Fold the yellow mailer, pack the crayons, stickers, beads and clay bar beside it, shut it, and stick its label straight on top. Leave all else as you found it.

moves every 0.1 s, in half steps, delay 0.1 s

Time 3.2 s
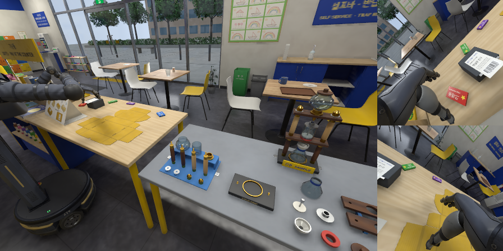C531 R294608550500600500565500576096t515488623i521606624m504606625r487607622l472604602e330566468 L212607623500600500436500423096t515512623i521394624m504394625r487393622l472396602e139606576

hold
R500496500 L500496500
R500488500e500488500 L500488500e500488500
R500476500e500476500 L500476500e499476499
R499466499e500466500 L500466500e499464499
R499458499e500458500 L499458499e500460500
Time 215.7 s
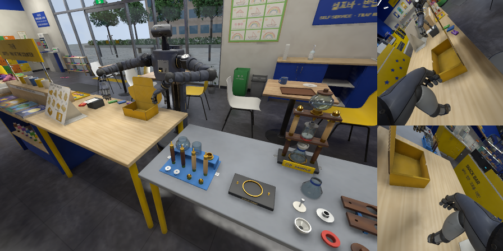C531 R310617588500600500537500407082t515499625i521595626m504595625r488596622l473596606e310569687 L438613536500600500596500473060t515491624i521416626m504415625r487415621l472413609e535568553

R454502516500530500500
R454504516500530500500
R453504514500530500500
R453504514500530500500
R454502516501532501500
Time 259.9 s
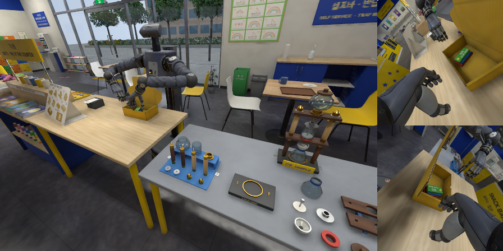C531 R339623588500600500570500429064t515507625i521586626m504586626r488587622l472589609e300571682 L400612517500600500590500455060t515491624i521416626m504415625r487415621l472413609e498568515

R468528560500562500500
R467530561500564500500
R467530561500564500500
R468530563500562500500
R468530563501562501500
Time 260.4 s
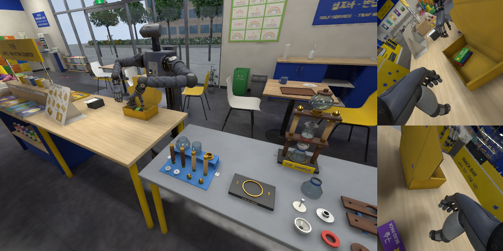C531 R330631604500600500516500401064t515507625i521586626m504586626r488587622l472589609e309560704 L400613517500600500590500455060t515491624i521416626m504415625r487415621l472413609e498568515

R468528560500564500500
R467528558500564500500
R467528558500562500500
R479518539500542500500
R491506514
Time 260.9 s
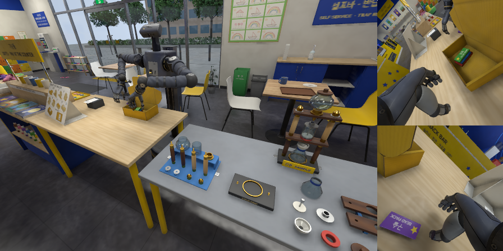C531 R321639621500600500460500408064t515507625i521586626m504586626r488587622l472589609e314551712 L400613517500600500590500455060t515491624i521416626m504415625r487415621l472413609e498568515

hold
hold
hold
B493500507
B479500520
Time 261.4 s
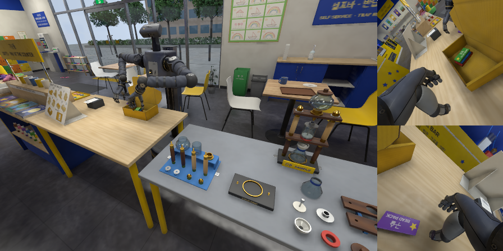C531 R321639622500600500457500410064t515507625i521586626m504586626r488587622l472589609e314551713 L400613517500600500590500455060t515491624i521416626m504415625r487415621l472413609e499568516

R504498502 B465499539
L510494507 B454497554
L510496505 B449497558
B452497552
B462497543
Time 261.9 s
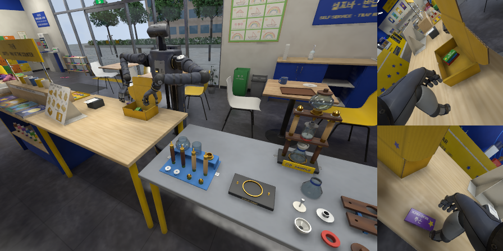C531 R338639624500600500471500404064t515507625i521586626m504586626r488587622l472589609e318551712 L432612532499600500595500469060t515491624i521416626m504415625r487415621l472413609e532568548

B475498529
hold
R497502497 L495504494
hold
hold
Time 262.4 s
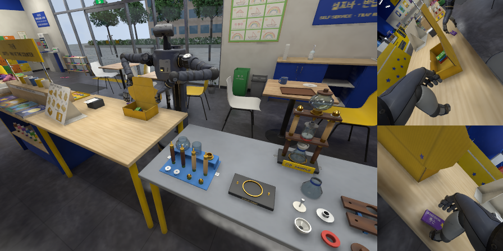C531 R344639624500600500478500403064t515507625i521586626m504586626r488587622l472589609e318551711 L444613539500600500597500476060t515491624i521416626m504415625r487415621l472413609e540568558

hold
hold
hold
hold
hold
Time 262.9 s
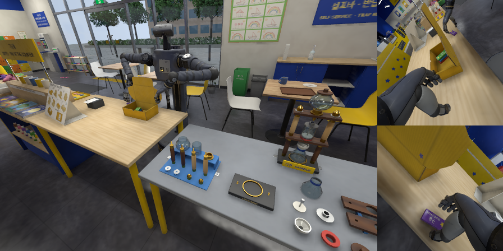C531 R344639624500600500477500403064t515507625i521586626m504586626r488587622l472589609e318551711 L443613539500600500597500475060t515491624i521416626m504415625r487415621l472413609e540568558

hold
R501496501 L501496501 B500500500
R500486500e500486500 L500486500e500486500
R499472499e500472500 L500472500e500470500
R500464500e499464499 L500464500e500464500
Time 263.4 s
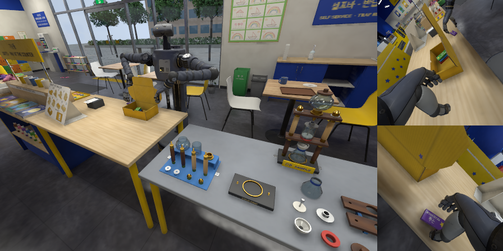C531 R344637624500600500477500403064t515507625i521586626m504586626r488587622l472589609e318548712 L443610539500600500597500475060t515491624i521416626m504415625r487415621l472413609e540565558

R501470501e499468499 L500470500e500468500
R500482500 L500484500e500482500
hold
R500500500
L500498500
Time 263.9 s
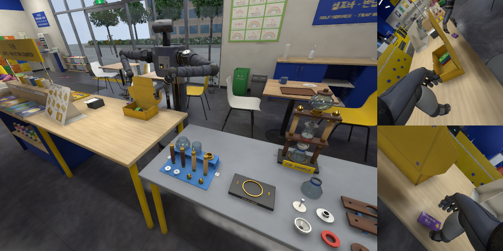C531 R344632624500600500477500403064t515507625i521586626m504586626r488587622l472589609e318543711 L443605539500600500597500475060t515491624i521416626m504415625r487415621l472413609e540560558

hold
R500500500i500499500m500498500r500498500l500498500
R500522500t500503500m500499500
R497552500t500500499r500499500
R496558501t500504500i500498500m500498500r500499500
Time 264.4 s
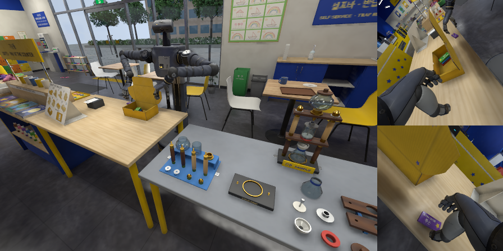C531 R344635624500600500477500403062t515509625i521586625m504585626r488585622l472587609e317547709 L443605539500600500597500475060t515491624i521416626m504415625r487415621l472413609e540560558

R497546503t500501500i500499500m500499500
R500534503
R500528500t500499500
R500520500
hold
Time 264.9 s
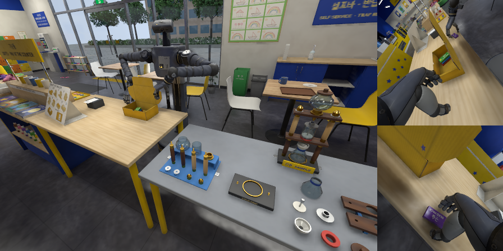C531 R343646625500600500477500403059t515510624i521584625m504584626r488585622l472587609e316552706 L443605539500600500597500475060t515491624i521416626m504415625r487415621l472413609e540560558

hold
hold
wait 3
R499498499
hold
hold
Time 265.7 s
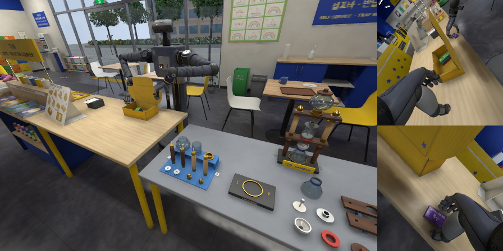C531 R343647625500600500477500403060t515510624i521584625m504584626r488585622l472587609e316552706 L443605539500600500597500475060t515491624i521416626m504415625r487415621l472413609e540560558

Rt500502500i500499500m500498500r500498500l500497500
Rt500510500i500490500m500490500r500490500l500489500
Rt500512500i500488500m500488500r500488500l500487500
R500502500t500511500i500488500m500487500r500488500l500488500
Rt500510500i500488500m500489500r500489500l501494500
Rt500508500i500494500m500494500r500495500l501495500
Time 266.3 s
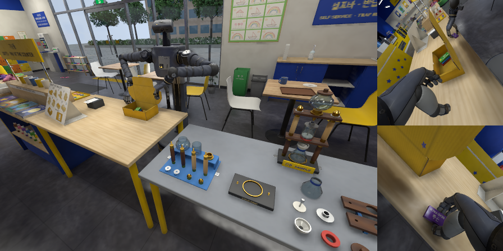C531 R343647624500600500477500403032t515523625i521569626m504569626r488569622l472571609e316553706 L443605539500600500597500475060t515491624i521416626m504415625r487415621l472413609e540560558

Rt500500499i500498499m500498499r500494500l500494500
Rt501514496i500493498m500496498r500498499
Rt502527491i500487496m500493497r500496499
Rt503534488i499483495m500491497r500496499
hold
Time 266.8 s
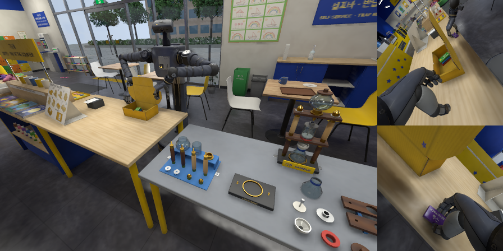C531 R343647625500600500477500403028t516525624i521568625m504567625r487566622l472565609e316553706 L443605539500600500597500475060t515491624i521416626m504415625r487415621l472413609e540560558

Rt502532488i499481494m501490496l500498500
Rr501495499
Rt501531489
Rt500530489i500481494
Rt500529490i500482495m500491497
Rt500528491i500483495
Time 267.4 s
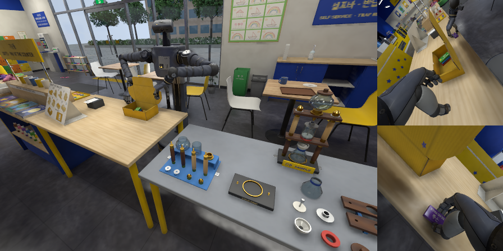C531 R343647625500600500477500403028t517525624i521568625m504567625r488566622l472563609e316553706 L443605539500600500597500475060t515491624i521416626m504415625r487415621l472413609e540560558

Rt500527491i500484495
R500502500t499526491
Rt499525492m500492498
R500500500i499485496
R500474500
R500438500
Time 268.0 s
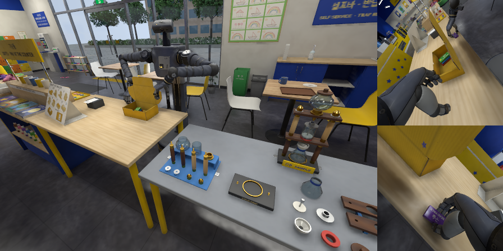C531 R343646625500600500477500403028t516524624i521568625m504567626r488566622l472563609e316551707 L443605539500600500597500475060t515491624i521416626m504415625r487415621l472413609e540560558

R500416500t499524493
R501412499500498500500
R502420484500486500500
R501430466500470500500t499523493i500487496m501493497r500496499
R500450448500456500500
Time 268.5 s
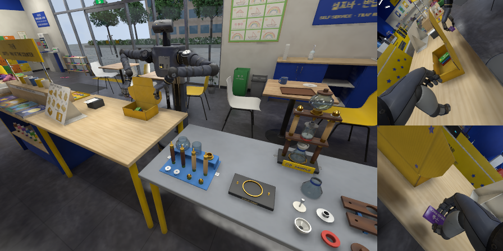C531 R343625622500600500485500401028t516524624i520567625m504567626r488565622l472563609e319540713 L443605539500600500597500475060t515491624i521416626m504415625r487415621l472413609e540560558

R501472434500446500500t499525492
R504488428500440500500t499527491i500486496
R505494427500438500500
R505498427499438499500t500528491m500492497r501495498e480568426
R505498427499438499500
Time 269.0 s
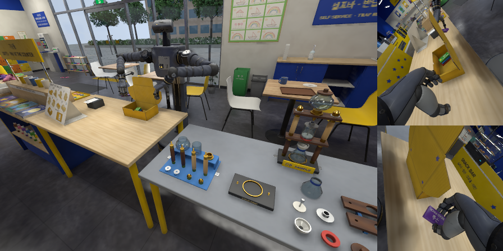C531 R344619603500600500537500407028t515524624i521567625m504567625r487566622l472563609e313556698 L443605539500600500597500475060t515491624i521416626m504415625r487415621l472413609e540560558

R505498427500438500500t500527491
R506498428500438500500
R512498428499438501500t500526492r500496499
R522498427499440501500
R542502431499444501500
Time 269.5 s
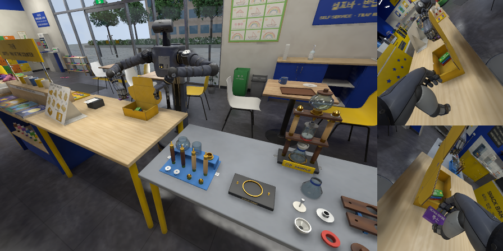C531 R346618583500600500583500444028t515524624i521567625m504567625r488566622l472563609e314571668 L443605539500600500597500475060t515491624i521416626m504415625r487415621l472413609e540560558

R566504435500448500500
R584506446500458500500e531516399
R592508457499470501500
R590516470499478501500
R584526478500482500500
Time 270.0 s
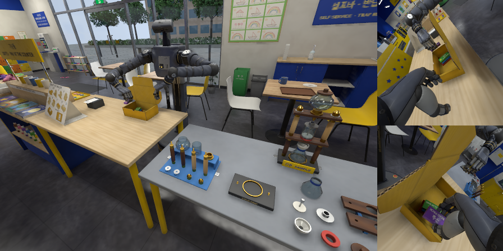C531 R367620568500600500598500481028t515524624i521567625m504567625r488566622l472563609e322577643 L443605539500600500597500475060t515491624i521416626m504415625r487415621l472413609e540560558

R558542489500488500500
R528558504
R508552509
R501534507
R500524503
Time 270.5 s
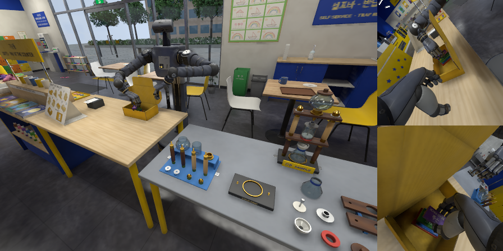C531 R377632567500600500599500488028t515524624i521567625m504567625r488566622l472563609e327584640 L443605539500600500597500475060t515491624i521416626m504415625r487415621l472413609e540560558

R501522501500498500500
R501514499
hold
hold
hold
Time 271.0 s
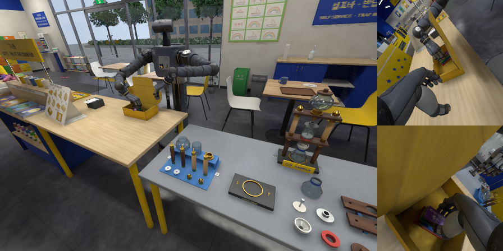C531 R378636567500600500599500489028t515524624i521567625m504567625r488566622l472563609e328585640 L443605539500600500597500475060t515491624i521416626m504415625r487415621l472413609e540560558

Rt500524493i499488497m500494498 Lt500497500i500501500m500501500r500502500l500502500
Rt500511498i500494499m500497499r500498499 Lt500489500i500510500m500510500r500510500l500510500
Rt500499500i501500500m500501500r500501500 Lt500487500i500512500m500512500r500512500l500512500
Rt500498500i500502500m500502500r500502500l500502500 Lt500498500i500503500m500504500r500505500l500505500
Rt500498500i500503500m500503500r500503500l500504500 Lt501490498i499505499m500502499r500505500l500504500
Rt500497500i500504500m500504500r500504500l500505500 Lt500497500i500503500m500503500
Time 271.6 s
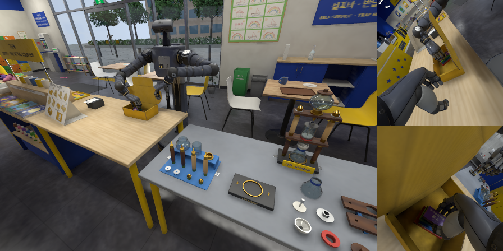C531 R378636567500600500599500489033t515521624i521569626m504569626r487568622l472564609e328585640 L443605539500600500597500475042t515481625i521425626m504424625r487425621l472423609e540560558

Rt500492500i500509500m500509500r500511500l500513500 Lt500491499i500507499m500503500
Rt500491500i500510500m500511500r500511500l500516500 Lt500503501i500501500m500500501
Rt500494500r500509500l501513500 Lt500502500m500501500
Lm500502500
hold
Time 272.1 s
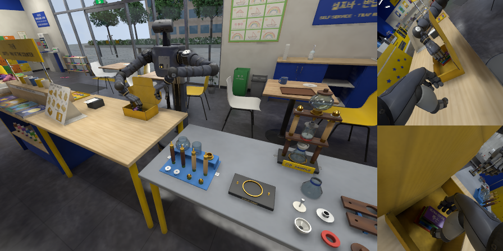C531 R378636567500600500599500489054t515512624i521580626m504581626r487581622l472583609e328585640 L443605539500600500597500475034t515477624i521429625m504427625r487428621l472426609e540560558

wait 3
R500498500
R497476497
R496446493e487472493
R486430494500504500500
R477428499500508500500
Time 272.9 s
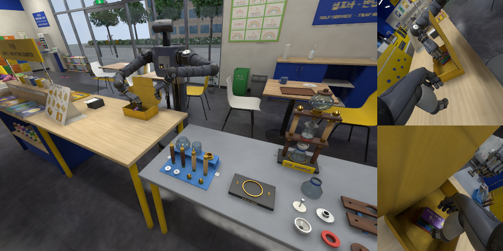C531 R377628566500600500599500489054t515512624i521581626m504582626r487582622l473584609e325580639 L443605539500600500597500475033t515477624i521429625m504429625r487428621l472426609e540560558

R457434510500518500500
R433444522500530500500
R420448532500536500500 L497484508503482497500
R420450534501538499500 L494462520506458492500
R430448533503544500500 L494448525506446489500
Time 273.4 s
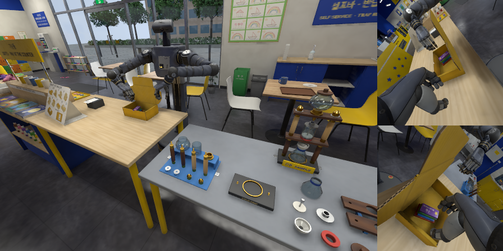C531 R361612571500600500594500465054t515512624i521581626m504582626r487582622l473584609e316572653 L443603540501600502599499485033t515477624i521429625m504429625r487428621l472426609e541559558

R444446534506550500500 L494446525507444490500
R461446534508554500500e477454563 L494448525507444490500
R478448532510556502500e483456552 L494450525507442490500
R489448532510558502500 L492450527507442490500
R496450531511558500500 L491450531509444489500
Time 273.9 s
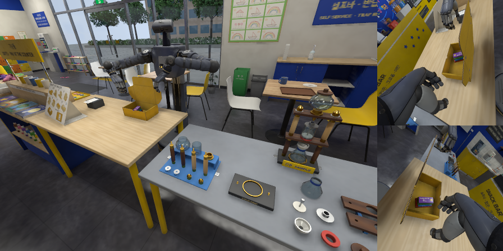C531 R349597580501600506565504424054t515512624i521581626m504582626r487582622l473584609e311562670 L441588548508599511592489538033t515477624i521429625m504429625r487429621l472426609e538552555

R499450528511556500500 L480472549507456493500
R502452528511556500500 L467500567504474496500
R502454531511558500500 L471512554503490497500
R505456534513558499500 L487506524
R520478547511544500500
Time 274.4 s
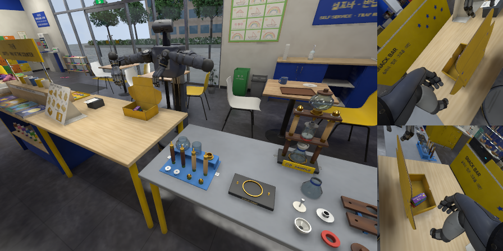C531 R349583589506599515516514402054t515512624i521581626m504582626r487582622l473584609e310554676 L435584561509598517577482561033t515477624i521429625m504429625r487429621l472426609e528551549

R538510563507524502500 L503500500500500500500
R530520552503510500500
R511510523
hold
R500502497
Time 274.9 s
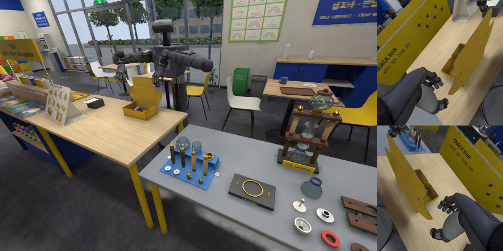C531 R355584600509598517499517402054t515512624i521581626m504582626r487582622l473584609e310553682 L436584561509598517577482561033t515477624i521429625m504429625r487429621l472426609e528551549

hold
hold
hold
R501500501 L500498503
hold
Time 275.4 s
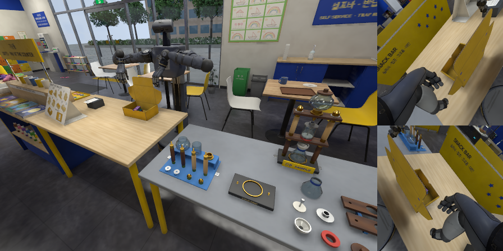C531 R355584600509598518499518402054t515512624i521581626m504582626r487582622l473584609e310553682 L436584561509598517577482561033t515477624i521429625m504429625r487429621l472426609e528551549

hold
R511522495t500503500i500498500m500498500r500498500l500499500 L489522505
R520542489t500506500i500495500m500495500r500495500l500491500 L478544509e482516492
R519548488t500506500m500495500l500490500 L477548508
R514544489t500505500i500494500m500494500r500495500l500497500e500510492 L483542505
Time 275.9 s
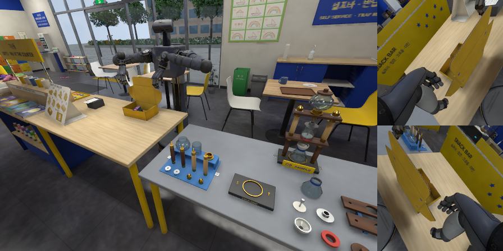C531 R358590599509598518499518402047t515516624i521578626m504578626r487578622l473578610e310557679 L433590562509598517577482561033t515477624i521429625m504429625r487429621l472426609e524554548

R509538495t500504500i500494500m500494500r500494500l500498500 L493538504
R504532499t500504500 L500534503
R501532501m500498499 L501532501
R500528500t500510498i499495499m500497499 L500530500
R500518500t500501500i499500500m500499500 L499518499
